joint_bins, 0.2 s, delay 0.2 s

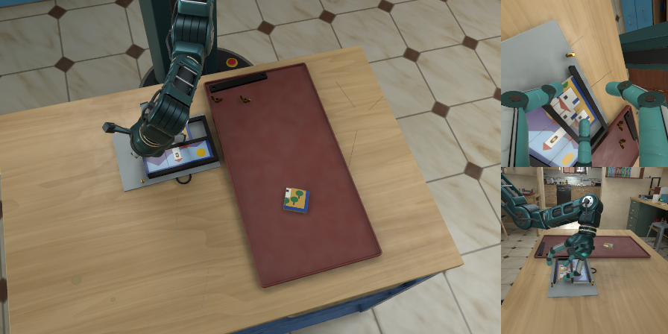R joints 42 41 70 -29 -108 -166, 347 -336 42, -51 29 -81, -14 90 41, 70, tips 0 -43 152, 37 22 153, -38 22 152. Torso joints 569. Base. Camera 907 -517 1028, -32 29 -90, 58 81 5

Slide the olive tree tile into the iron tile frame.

128 139 122 131 121 145 120 128 128 128 128 128 128 128 128 128 128 128 128 128
